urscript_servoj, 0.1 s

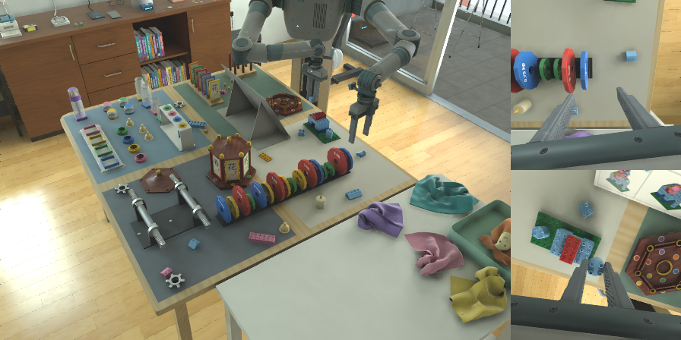R joints 73 8 -91 116 -107 94 142, 411 66 928, 0 0 -100, -56 -83 0, 30. L joints 84 33 -90 63 87 -85 83, 757 307 973, 0 0 -100, -80 60 0, 80. Torso joints 783. Base. Camera 2306 240 2024, -75 -18 -64, -24 97 0
servoj([1.2750, 0.1311, -1.5926, 2.0198, -1.8651, 1.6434, 2.4771]) # right
rq_move(195) # right
servoj([1.4732, 0.5793, -1.5658, 1.0963, 1.5182, -1.4824, 1.4458]) # left
rq_move(97) # left
set_torso([0.783])
set_base([0.000, 0.000, 0.0000])

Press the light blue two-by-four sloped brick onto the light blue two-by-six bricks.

servoj([1.2748, 0.1273, -1.5929, 2.0088, -1.8632, 1.6424, 2.4705]) # right
rq_move(215) # right
servoj([1.4703, 0.5750, -1.5651, 1.0802, 1.5201, -1.4808, 1.4341]) # left
set_base([0.011, 0.028, -0.0320])
